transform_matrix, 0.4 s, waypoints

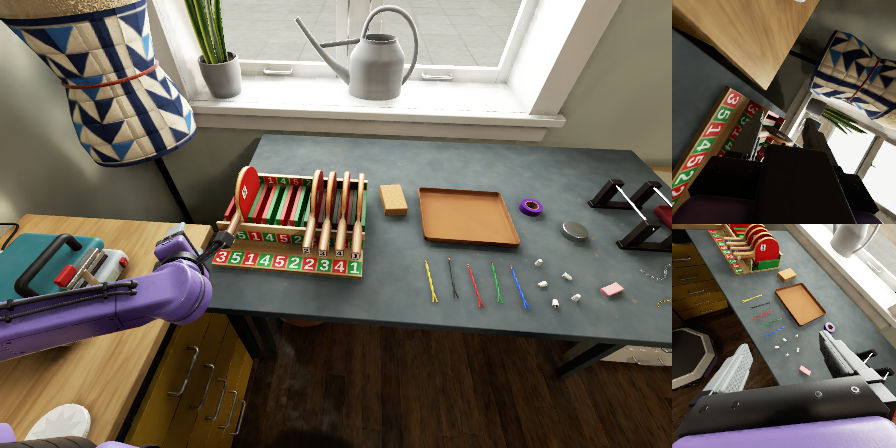R 446 -492 321, 53 60 -60, 85 -33 41, 94. L 460 399 151, 74 52 -43, 24 38 89, 57. Camera 128 16 638, 67 13 -73, 20 -98 0
right matrix: -0.047 0.848 0.528 0.446 0.731 -0.331 0.597 -0.492 0.681 0.414 -0.604 0.321; gripper: 0.094
left matrix: -0.629 0.243 0.739 0.460 0.762 0.385 0.521 0.399 -0.158 0.890 -0.427 0.151; gripper: 0.057

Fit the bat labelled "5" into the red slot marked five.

right matrix: -0.047 0.848 0.528 0.446 0.731 -0.331 0.597 -0.492 0.681 0.413 -0.604 0.321
left matrix: -0.306 0.099 0.947 0.450 0.948 0.124 0.294 0.364 -0.088 0.987 -0.131 0.122; gripper: 0.050
